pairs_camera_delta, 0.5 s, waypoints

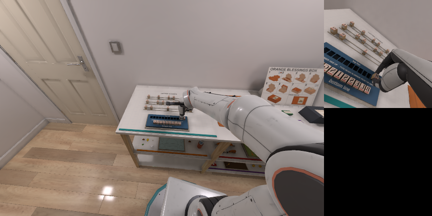R 136 52 761, 1 73 68, 11 -68 73, 6, tips 21 46 176, 23 83 178, 10 63 89, -14 61 79, -31 59 72. Base. Camera 633, 0 -71 -70

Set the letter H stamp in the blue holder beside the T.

position x=+1 y=+11 z=+10 rotation rx=+0.1 ry=+0.0 rz=+0.0 grip=-6 thumb thumb_x=+2 thumb_y=+10 thumb_z=-2 index index_x=+2 index_y=-9 index_z=-3 middle middle_x=+0 middle_y=+0 middle_z=+0 ring ring_x=+0 ring_y=+0 ring_z=+0 little little_x=+1 little_y=+0 little_z=+0 | base forward=+0 left=+0 turn_left=+0.0
